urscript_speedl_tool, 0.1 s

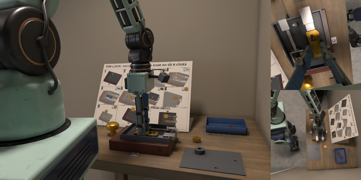R 14 236 675, 0 100 0, -35 0 -94, 25. Base. Camera 304, -1 16 99, 100 5 0

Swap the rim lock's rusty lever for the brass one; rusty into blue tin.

speedl(in_tool([0.000, 0.000, 0.000, 0.00, 0.00, 0.00]), a=5)
rq_move(180)
set_base([0.000, 0.000, 0.00])
